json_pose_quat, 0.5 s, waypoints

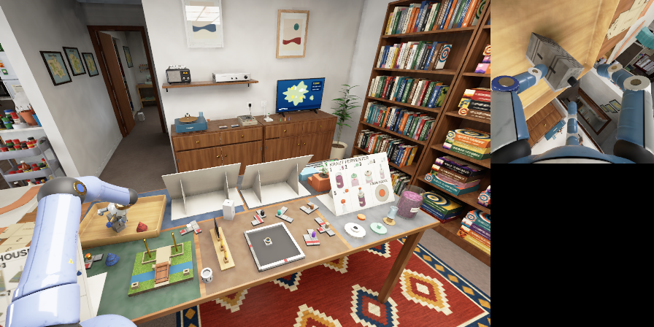R 746 117 120, 57 51 -65, 47 44 76, 85, tips 0 -51 147, 44 25 146, -44 25 147. Base. Camera -205 -280 801, 84 -26 -47, -30 -95 -2
{"arm": {"position": [0.746, 0.117, 0.120], "rotation": [0.172, 0.363, 0.831, 0.384], "gripper": 0.085, "thumb": [0.000, -0.051, 0.147], "index": [0.044, 0.025, 0.146], "middle": [-0.044, 0.025, 0.147]}, "base": [0.000, 0.000, 0.000]}

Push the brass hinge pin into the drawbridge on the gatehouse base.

{"arm": {"position": [0.746, 0.117, 0.116], "rotation": [0.176, 0.367, 0.831, 0.380]}}
